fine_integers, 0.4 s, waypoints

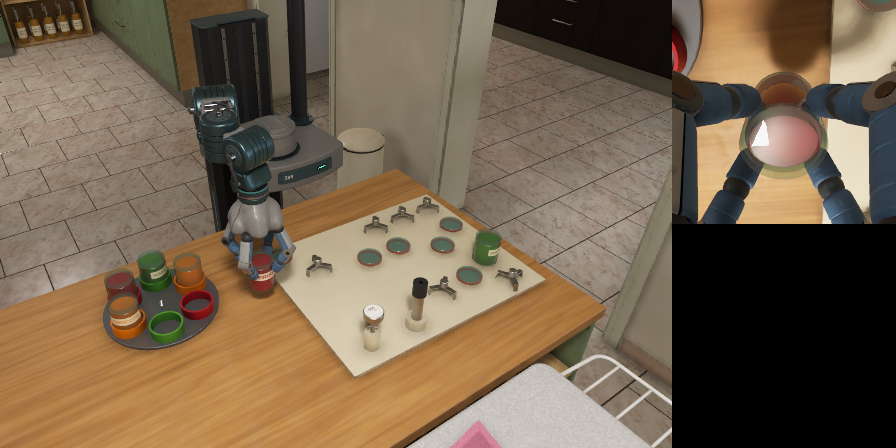R 559 -304 112, 0 0 -100, 77 64 0, 51, tips 0 -35 156, 34 0 157, 0 35 157, -35 0 157. Base. Camera 1382 -676 847, -67 46 -58, 56 83 0
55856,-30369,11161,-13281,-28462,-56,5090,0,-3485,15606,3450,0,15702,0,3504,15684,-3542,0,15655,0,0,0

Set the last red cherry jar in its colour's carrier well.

52038,-40465,11661,-13333,-28520,-9,3614,0,-1318,14686,-37,0,13962,0,115,14036,-163,0,14008,11,-2,-2
